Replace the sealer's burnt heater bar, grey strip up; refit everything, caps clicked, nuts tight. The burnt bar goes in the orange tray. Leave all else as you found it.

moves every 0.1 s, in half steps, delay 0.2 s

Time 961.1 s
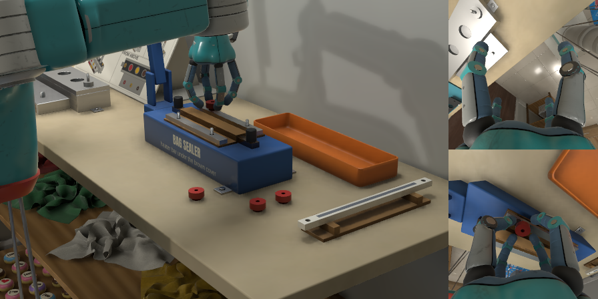C521 R490604579500600500511500401035t500476623i525500624m500525623r475500623e491545507 L390579620500600500563500422126t500573623i573500623m500427623r427500623e320533636

R499496499500620500500
R499496499500620500500
R500498497500620500500
R499498499499622499500
R499496499499620499500
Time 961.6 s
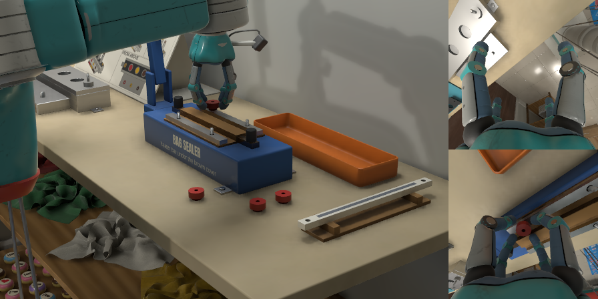C521 R490604579500600500416500446035t500476623i525500624m500525623r475500623e491545507 L390579620500600500563500422126t500573623i573500623m500427623r427500623e320533636

R497496500499622501500
R499498499499622501500
R500498500499622499500t500504500i495500500m500495500r504500500
R500496500499620499500i494500500m500494500r505500500
R499496499500612500500t500504501r505500500
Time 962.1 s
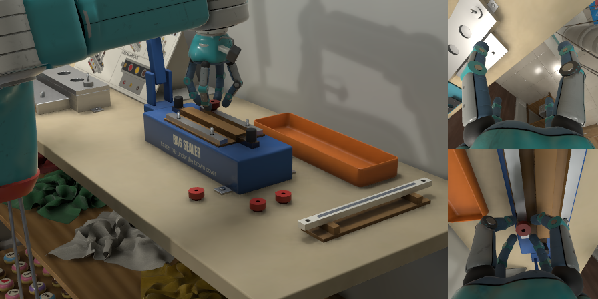C521 R490604579500600500414500551035t500476623i525500624m500524623r475500623e491543507 L390579620500600500563500422126t500573623i573500623m500427623r427500623e320533636

R500498497500572500500t500504501i494500500m500494500r505500500
R499498499500528500500t500505500i494500500m500494500r505500500
Rt500506500i496500500m500494500r505500500
Rt500502499i499500499m500499499r506500500
R499498499500490500500t500504498i493500497m500494497r504500498
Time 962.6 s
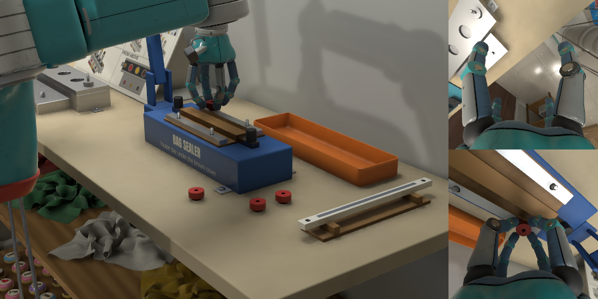C521 R490604579500600500464500593022t500482624i518500625m500518624r482500624e491543507 L390579620500600500563500422126t500573623i573500623m500427623r427500623e320533636

R499498499500450500500t500507496i488500494m500489494r509500495
R499498499500406500500t500508496i487500494m500487494r509500494
R499496499501384501500
R499496499501380501500r509500496
R499496499501378499500i489500495
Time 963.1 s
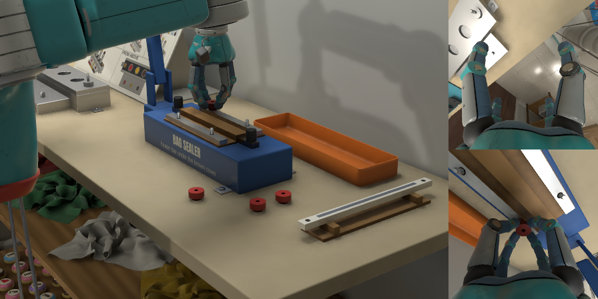C521 R490604579500600500426500567021t500483623i517500623m500517624r483500623e491543507 L390579620500600500563500422126t500573623i573500623m500427623r427500623e320533636

R499496499501380499500
R499496499503378500500
R500496500501378501500
R500496500500378500500
R499496499501380499500
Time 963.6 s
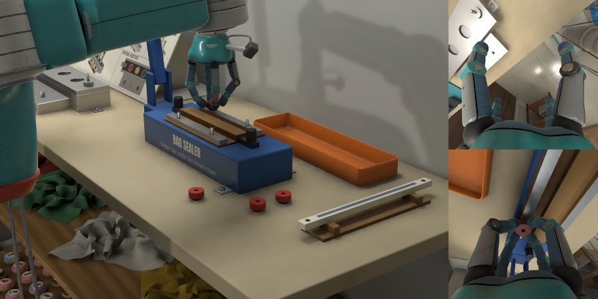C521 R490604579500600500407500463021t500483623i517500623m500517624r483500623e491545507 L390579620500600500563500422126t500573623i573500623m500427623r427500623e320533636

R500496500503380500500
R500496500503378500500
R500496500501378499500i488500495r511500495
R500496500500380500500t500508496i487500494m500486493r512500494
R500496500500378500500t500509496i486500494m500485493r513500494
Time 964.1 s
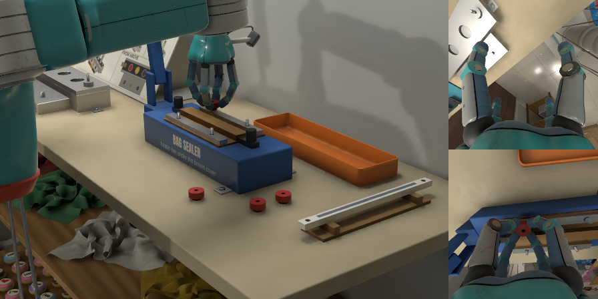C521 R490604579500600500492500400021t500483623i517500623m500517624r483500623e491546507 L390579620500600500563500422126t500573623i573500623m500427623r427500623e320533636

R500496500501378501500m500484492r514500493
R500494500501378501500
R500494500503380500500
R500496500503380500500t500510495
R499496499501378499500
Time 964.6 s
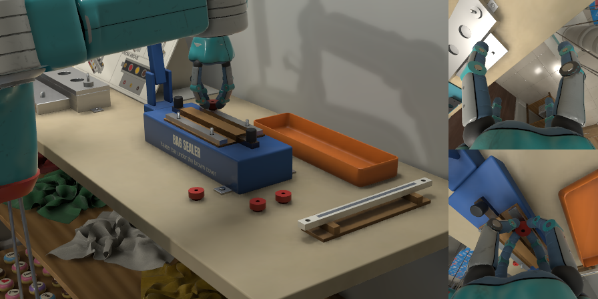C521 R490604579500600500586500449020t500483623i517500623m500517623r483500623e492546507 L390579620500600500563500422126t500573623i573500623m500427623r427500623e320533636

R500494500500378500500
R500494500500380500500
R499496499501378501500t500509496i487501494m500486494r512501494
R499496499503378500500t500510495i486501493m500485493r514500493
R500494500501380499500t500509496i487501494m500487494r512501494
